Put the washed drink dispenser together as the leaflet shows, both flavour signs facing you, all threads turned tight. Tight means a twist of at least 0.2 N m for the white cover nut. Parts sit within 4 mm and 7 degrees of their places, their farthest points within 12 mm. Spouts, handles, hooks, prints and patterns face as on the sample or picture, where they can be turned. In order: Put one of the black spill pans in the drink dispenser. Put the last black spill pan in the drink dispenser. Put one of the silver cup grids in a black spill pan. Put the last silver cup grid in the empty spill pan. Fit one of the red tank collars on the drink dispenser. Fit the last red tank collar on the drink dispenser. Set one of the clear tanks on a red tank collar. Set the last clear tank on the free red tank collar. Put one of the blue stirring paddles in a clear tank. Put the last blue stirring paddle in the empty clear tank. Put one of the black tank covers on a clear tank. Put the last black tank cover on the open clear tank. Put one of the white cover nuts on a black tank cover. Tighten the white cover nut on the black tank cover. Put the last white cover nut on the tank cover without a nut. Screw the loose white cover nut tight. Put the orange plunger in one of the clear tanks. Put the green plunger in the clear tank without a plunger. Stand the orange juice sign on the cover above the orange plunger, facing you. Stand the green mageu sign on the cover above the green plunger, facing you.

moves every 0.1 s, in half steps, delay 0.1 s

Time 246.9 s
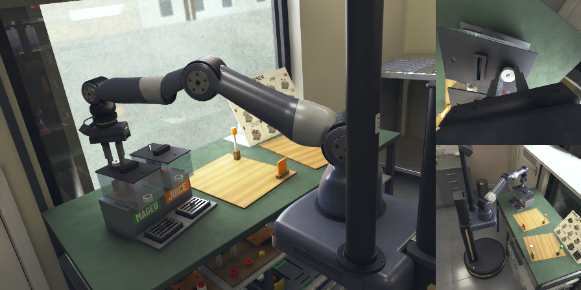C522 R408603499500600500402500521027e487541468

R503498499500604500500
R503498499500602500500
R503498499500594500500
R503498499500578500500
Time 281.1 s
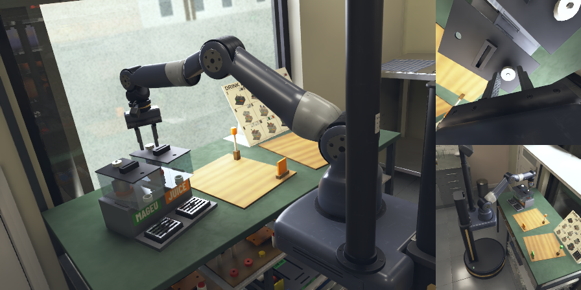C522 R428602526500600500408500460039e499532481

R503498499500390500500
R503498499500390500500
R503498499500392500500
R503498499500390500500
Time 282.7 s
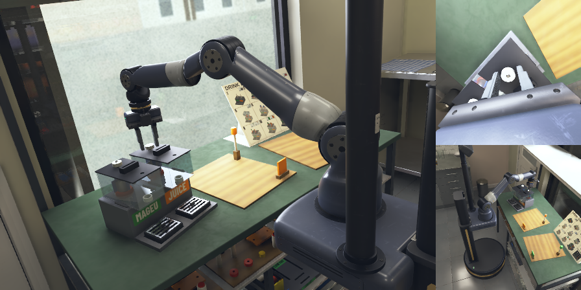C522 R428602526500600500587500549039e499532481

R504498501500472500500
hold
hold
R503498499500500500492
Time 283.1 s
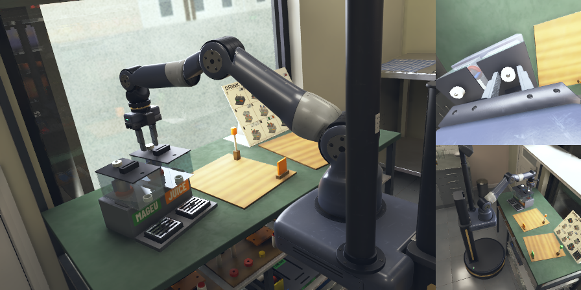C522 R428603526501600500569500572039e498532481

hold
hold
R503498499501500503492
hold
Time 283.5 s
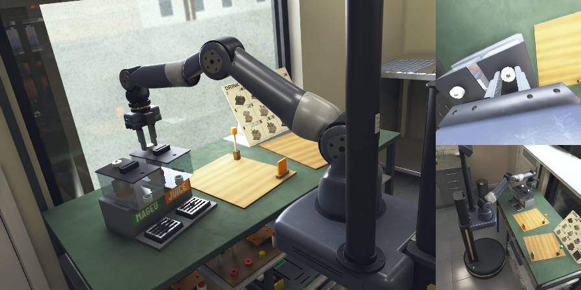C522 R428603525500600500569500572027e499532481

R504498501500500500492
hold
R504498501500500500492
R504498501500518500500
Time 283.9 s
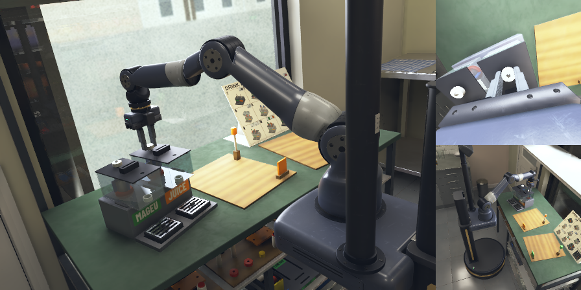C522 R428603525500600500569500572027e499532481

R504498501500548500500
R503498499500578500500
R503498499500598500500
R503498499500608500500
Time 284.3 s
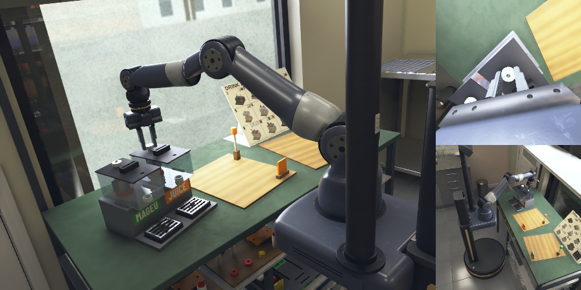C522 R428603526500600500592500538027e499532481

R503498499500610500500
R503498499500608500500
R503498499500610500500
R503498499500610500500
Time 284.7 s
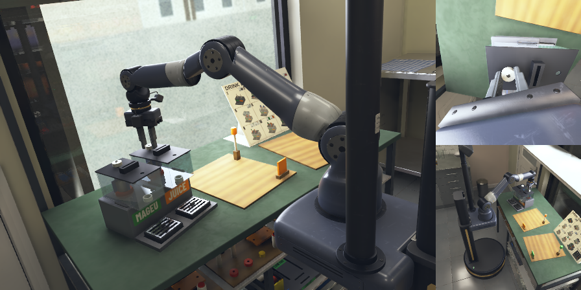C522 R429603526500600500586500449027e499532481

R503498499500608500500
R502498501500610500500
R502498501500610500500
R502498501500610500500
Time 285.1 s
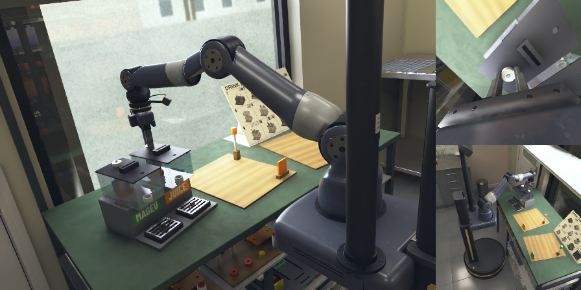C522 R429603525500600500522500402027e499532481

R502498501500608500500
R502498501500610500500
R502498501500610500500
R502498501500608500500
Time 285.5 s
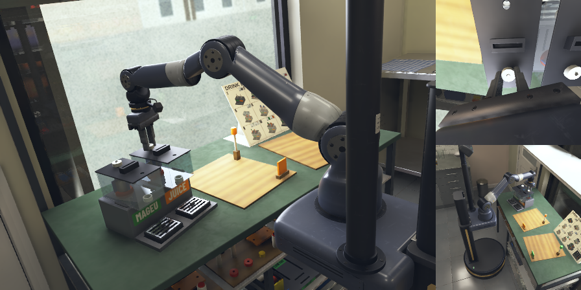C522 R429603525500600500452500412027e499531480

R502498501500608500500
R501498503500610500500
R501498503500612500500
R502498504500610500500
